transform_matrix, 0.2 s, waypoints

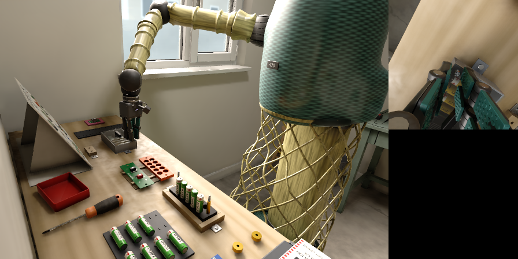R 691 -232 57, 2 -1 -100, 85 52 1, 17. Base. Camera 872 729 484, -41 -83 -38, -91 42 6
matrix: -0.519 0.855 0.017 0.691 0.855 0.519 -0.010 -0.232 -0.017 0.010 -1.000 0.057; gripper: 0.017
base: 0.000 0.000 0.000

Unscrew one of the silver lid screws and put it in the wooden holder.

matrix: 0.213 0.977 0.010 0.681 0.977 -0.213 -0.007 -0.234 -0.004 0.011 -1.000 0.057
base: 0.000 0.000 -0.001
